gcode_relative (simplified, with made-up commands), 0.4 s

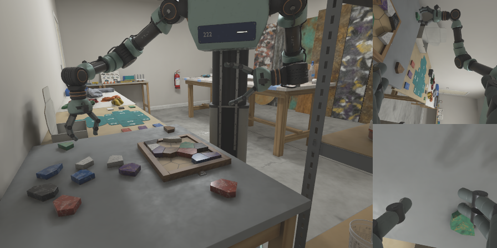R 371 -541 65, 0 1 -100, 87 -50 -1, 64, tips 0 -41 146, 12 40 146, -12 40 146. L 202 28 252, 0 -99 -15, -4 -15 99, 126, tips 0 75 145, 12 -74 147, -12 -74 147. Base. Camera 1050 97 328, -92 -27 -27, -28 96 -3

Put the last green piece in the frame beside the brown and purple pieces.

T1 G91 G1 X7.1 Y-77.1 Z-9.7 A0.1 B0.2 C2.2 S64.7
